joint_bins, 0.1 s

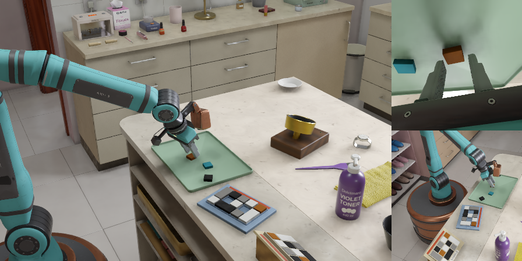R joints 34 -8 122 18 45 -42, 559 -272 28, 43 -2 -90, 4 100 0, 35. Camera -371 -1311 849, 60 65 -47, 73 -69 -3

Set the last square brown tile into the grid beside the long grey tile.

128 128 128 128 128 128 81
